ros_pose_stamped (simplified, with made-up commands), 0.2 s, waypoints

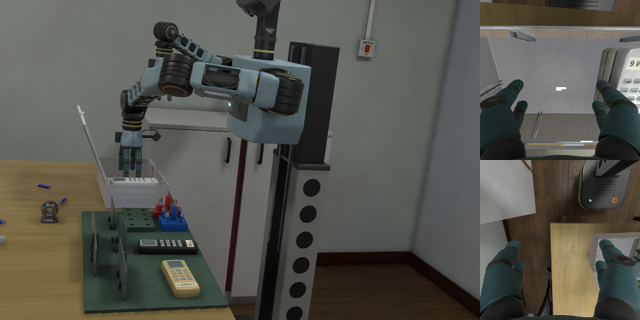R 272 -420 272, 0 0 -100, 0 100 0, 112, tips 19 -66 131, 19 66 131, -19 66 131, -19 -66 131. L 405 -132 62, 0 0 -100, -3 100 0, 106, tips 19 61 131, 19 -61 131, -19 -61 131, -19 61 131. Base. Camera 617 1567 525, -31 -92 -23, -95 29 10
right_pose: {position: {x: 0.2724, y: -0.4198, z: 0.2718}, orientation: {x: 0.000, y: -1.000, z: 0.000, w: 0.001}}
right_gripper: {position: 0.1117}
right_thumb: {thumb_x: 0.0186, thumb_y: -0.0659, thumb_z: 0.1311}
right_index: {index_x: 0.0186, index_y: 0.0657, index_z: 0.1312}
right_middle: {middle_x: -0.0186, middle_y: 0.0657, middle_z: 0.1312}
right_ring: {ring_x: -0.0186, ring_y: -0.0657, ring_z: 0.1312}
left_pose: {position: {x: 0.4045, y: -0.1316, z: 0.0622}, orientation: {x: 0.014, y: -1.000, z: 0.000, w: 0.002}}
left_gripper: {position: 0.1059}
left_thumb: {thumb_x: 0.0186, thumb_y: 0.0609, thumb_z: 0.1309}
left_index: {index_x: 0.0186, index_y: -0.0613, index_z: 0.1308}
left_middle: {middle_x: -0.0186, middle_y: -0.0607, middle_z: 0.1313}
left_ring: {ring_x: -0.0186, ring_y: 0.0608, ring_z: 0.1312}
base: {forward: 0.0000, left: 0.0000, turn_left: 0.000}

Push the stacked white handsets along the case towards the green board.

right_pose: {position: {x: 0.2724, y: -0.4195, z: 0.2717}, orientation: {x: 0.000, y: -1.000, z: 0.000, w: 0.001}}
right_thumb: {thumb_x: 0.0186, thumb_y: -0.0658, thumb_z: 0.1312}
left_pose: {position: {x: 0.4032, y: -0.1291, z: 0.0262}, orientation: {x: 0.017, y: -1.000, z: -0.001, w: -0.006}}
left_gripper: {position: 0.1065}
left_thumb: {thumb_x: 0.0186, thumb_y: 0.0611, thumb_z: 0.1308}
left_index: {index_x: 0.0186, index_y: -0.0617, index_z: 0.1311}
left_middle: {middle_x: -0.0186, middle_y: -0.0611, middle_z: 0.1312}
left_ring: {ring_x: -0.0186, ring_y: 0.0611, ring_z: 0.1311}
base: {forward: -0.0001, left: -0.0005, turn_left: 0.000}
